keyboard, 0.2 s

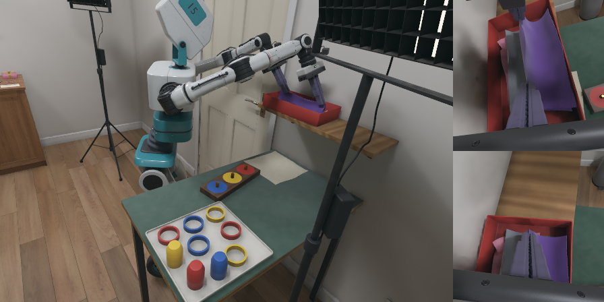R 439 320 1092, 45 86 -23, -74 22 -64, 2. L 314 319 1235, 52 79 -33, -74 22 -64, 2. Base. Camera 723, 4 48 88, 100 -8 0

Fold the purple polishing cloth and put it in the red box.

R> d13 f15 w11 x2 L> d12 f15 w11
